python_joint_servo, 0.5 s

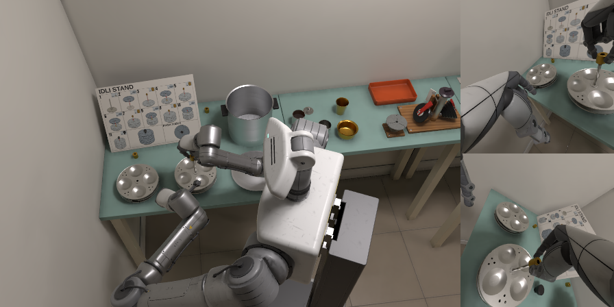R joints 9 17 -17 128 -4 -100 21, 524 -285 172, -1 -17 -98, 100 -6 0, 7, tips 16 35 134, 17 67 136, 7 48 68, -11 46 60. L joints 56 28 -87 117 15 -77 107, 510 -87 145, -4 -26 -97, -99 13 0, 61, tips 10 2 134, 16 -104 136, 7 -47 80, -11 -43 71. Torso joints 899. Base. Camera -28 572 1564, 24 -54 -81, -94 -35 -5
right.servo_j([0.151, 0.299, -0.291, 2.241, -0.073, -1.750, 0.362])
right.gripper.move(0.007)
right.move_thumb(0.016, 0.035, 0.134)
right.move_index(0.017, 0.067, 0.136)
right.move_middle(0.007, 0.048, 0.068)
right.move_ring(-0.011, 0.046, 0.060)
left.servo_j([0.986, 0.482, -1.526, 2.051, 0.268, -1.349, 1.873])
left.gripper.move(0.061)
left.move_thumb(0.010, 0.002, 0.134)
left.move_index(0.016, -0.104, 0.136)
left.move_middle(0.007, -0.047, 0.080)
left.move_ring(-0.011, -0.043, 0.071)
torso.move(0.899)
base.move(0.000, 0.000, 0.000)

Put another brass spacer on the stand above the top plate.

right.servo_j([0.110, 0.286, -0.249, 2.225, -0.016, -1.675, 0.369])
right.gripper.move(0.000)
right.move_thumb(0.018, 0.040, 0.133)
right.move_index(0.017, 0.062, 0.134)
right.move_middle(0.007, 0.048, 0.071)
right.move_ring(-0.011, 0.045, 0.063)
left.move_index(0.016, -0.104, 0.135)
left.move_middle(0.007, -0.047, 0.081)
left.move_ring(-0.011, -0.043, 0.072)
